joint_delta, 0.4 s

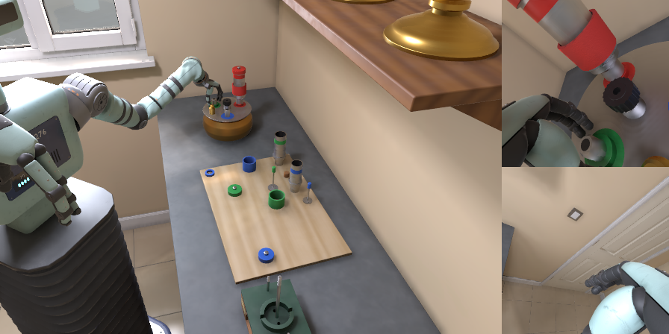R joints 124 67 -70 69 135 -121 73, 496 -260 632, 0 0 -100, 100 0 0, 81, tips 13 -10 103, 18 89 104, 3 90 105. L joints -11 42 73 80 49 -95 38, 96 807 134, 1 0 -100, -21 -98 0, 45, tips 12 -10 105, 20 -68 105, 6 -68 105. Torso joints 353. Base. Camera 841 -446 920, -33 71 -62, 91 42 0

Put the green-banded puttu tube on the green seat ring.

R500500500499500500499500 L516510514603583346555500t500501500i500500500m500500500 B500500500
